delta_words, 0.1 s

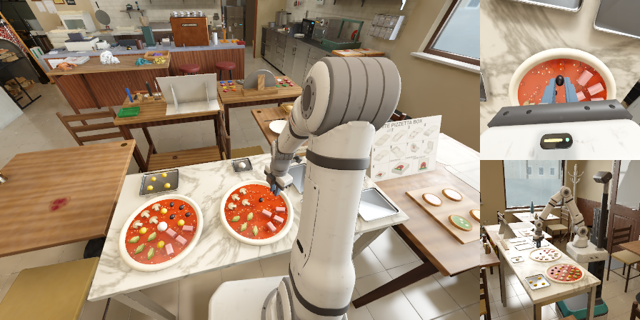R 146 614 481, 1 100 0, 53 0 -85, 17. Base. Camera 1535, 0 67 74, 100 0 0

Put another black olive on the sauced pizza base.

R down 9 ccw 1 close 1 B500500500
